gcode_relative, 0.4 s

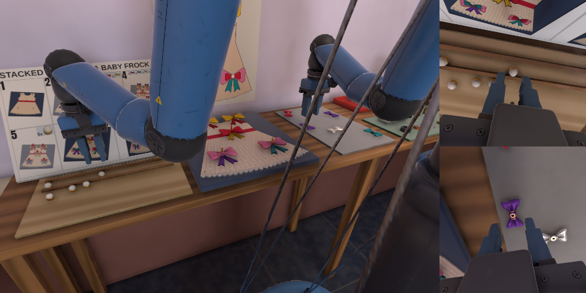R 442 -290 61, 0 0 -100, 1 -100 0, 37. L 423 431 61, 0 -1 -100, -4 -100 1, 24. Base. Camera -182 334 389, 80 -33 -50, -39 -92 -1

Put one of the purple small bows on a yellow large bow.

T1 G91 G1 X0.8 Y0.0 Z-9.5
